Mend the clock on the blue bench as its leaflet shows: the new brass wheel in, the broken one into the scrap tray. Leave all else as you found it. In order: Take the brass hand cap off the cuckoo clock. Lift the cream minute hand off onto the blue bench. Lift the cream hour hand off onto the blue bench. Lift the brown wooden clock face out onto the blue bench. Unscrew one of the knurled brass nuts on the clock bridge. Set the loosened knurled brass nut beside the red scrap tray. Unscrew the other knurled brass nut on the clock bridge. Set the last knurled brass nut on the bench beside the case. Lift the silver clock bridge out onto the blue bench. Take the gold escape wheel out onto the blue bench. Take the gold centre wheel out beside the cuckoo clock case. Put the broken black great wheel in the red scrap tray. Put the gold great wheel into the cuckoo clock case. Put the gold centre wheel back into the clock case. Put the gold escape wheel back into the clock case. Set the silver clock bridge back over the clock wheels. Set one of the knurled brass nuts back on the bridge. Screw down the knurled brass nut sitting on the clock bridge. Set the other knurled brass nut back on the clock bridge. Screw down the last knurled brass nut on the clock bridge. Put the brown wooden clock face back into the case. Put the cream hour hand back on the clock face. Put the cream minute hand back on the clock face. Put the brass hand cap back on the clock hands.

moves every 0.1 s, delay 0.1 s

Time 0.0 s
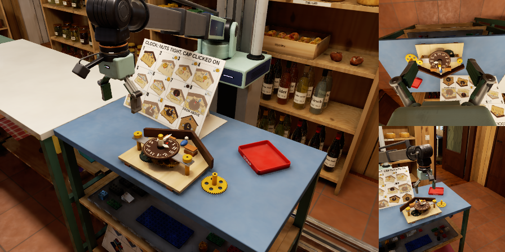C531 R454583421500600500421500561096e463533443

hold
B500502500
B500506500
B500512500
B500519500
B500526500
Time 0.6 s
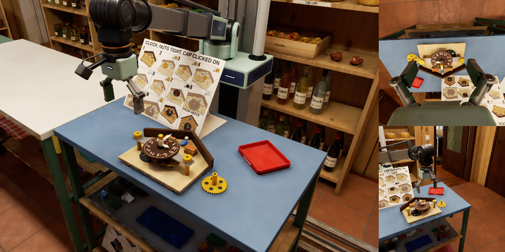C531 R458583418500600500421500561096e466533440

B500532500
B500537500
B500542500
B500547500
B500552500
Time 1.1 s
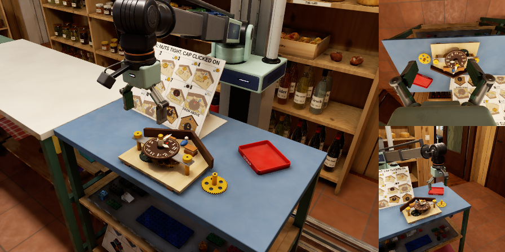C531 R475583405500600500421500561096e483533427

B500556501
B500560501
B500564500
B500566500
B500568500
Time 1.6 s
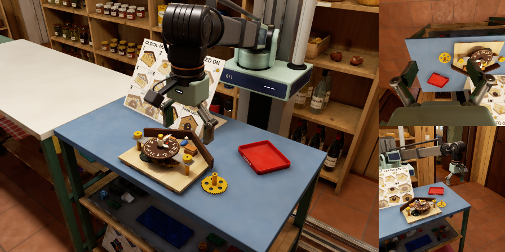C531 R502583384500600500421500561096e510533407

B500570500
B500572500
B500572500
B500572500
B500572501
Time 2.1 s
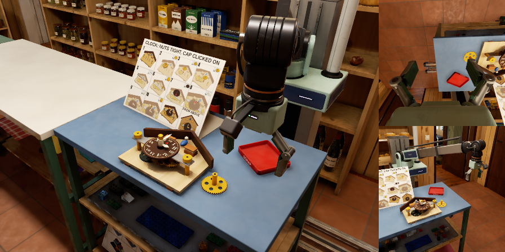C531 R530583363500600500421500561096e535533388

B500571501
B500570500
B500567500
B501565500
B501562500
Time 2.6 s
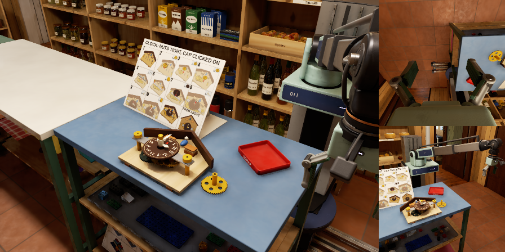C531 R564583337500600500420500561096e572533360

B500558500
B500553500
B500549500
B500545500
B500540501
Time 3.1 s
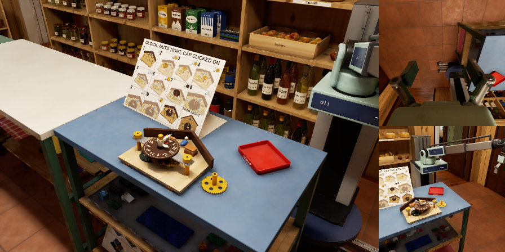C531 R587583319500600500420500561096e595533342

B500534501
B500527500
B500521500
B500516500
B500510500
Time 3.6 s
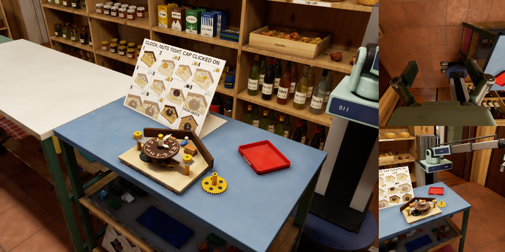C531 R598583311500600500420500561096e607533333

hold
hold
hold
hold
R499500501500500500460
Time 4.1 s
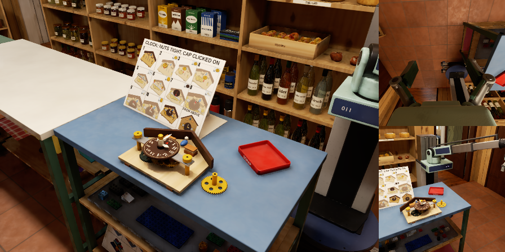C531 R599583310500600500420500561096e607533333

R492501509500498500460
R483503518500497500460
R471505530500496500460
R463506540500496500474
R458507546500496500500
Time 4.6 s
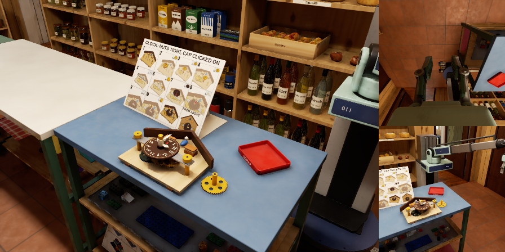C531 R591584319500600500418500557028e600534341

R455507548500497500500
R454507549500497500500
R454508549
R454508549500498500500
R455508549
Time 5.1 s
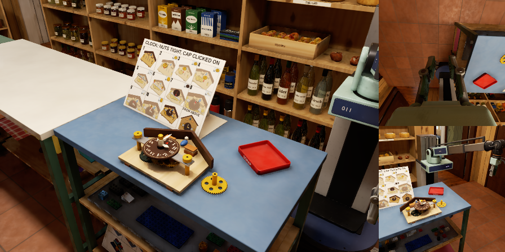C531 R572588339500600500416501554028e584537360

R454507548501498501500
R454507549501498501500
R454507549
R454508549500498500500
R455508549500498500500
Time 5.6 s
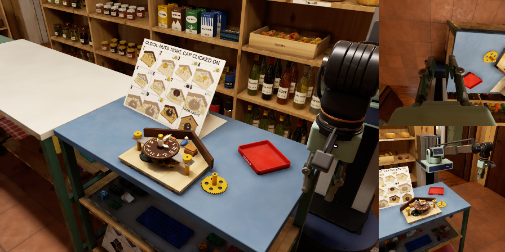C531 R553591360500600500414500552028e568540379

R455508549500498500500
R454508549500498500500
R454507549
R454507548500498501500
R455507548501498501500
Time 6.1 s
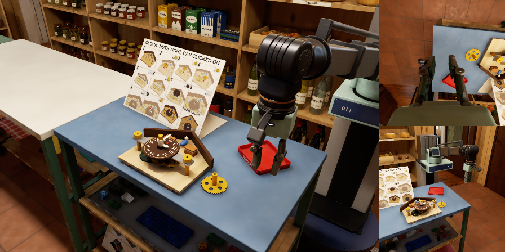C531 R535594378501600499413501550028e554543394

R455508549
R454508549501498500500
R454508549500498500500
R454507549500498500500
R454507549
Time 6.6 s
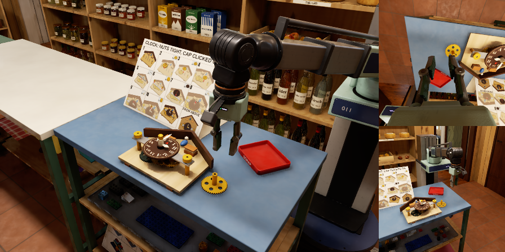C531 R514597401500600500412500547028e534546415

R454507549500498500500
R454508549
R454508549500498501500
R454508549501498501500
R455507549501497501500
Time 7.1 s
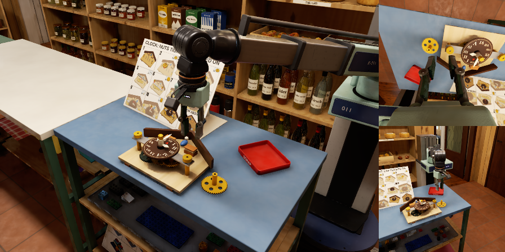C531 R495600422500600500410500544028e516549433

R455507548501497500500
R457507546500496500500
R463506539500496500500
R472505530500496500500
R483503518
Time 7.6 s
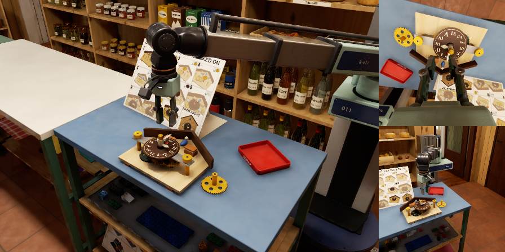C531 R478603440501600500408501539028e501551448

hold
hold
hold
hold
R499508500
R498518500
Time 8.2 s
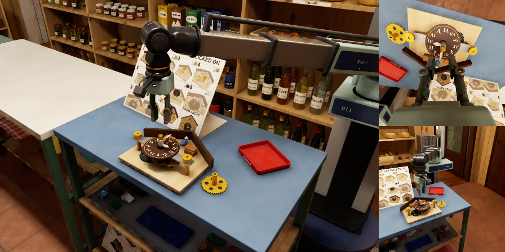C531 R476603442500600500408500538028e499551450

R497531500
R498537500
R499533500
R500525500
R500513500
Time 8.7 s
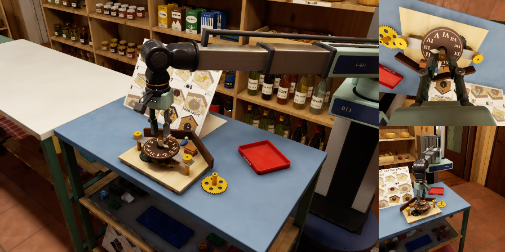C531 R475617442500600500408500539028e498563450

hold
hold
hold
R500500500500500501472
hold
hold
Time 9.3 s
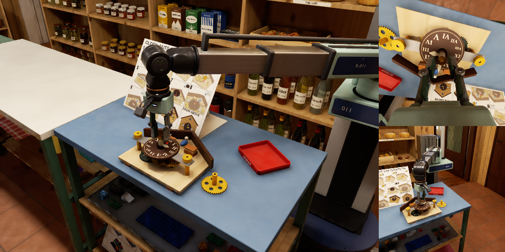C531 R475618442500600500408500539022e499564450

hold
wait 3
R500498500
R500496500
R500494500
R500492500
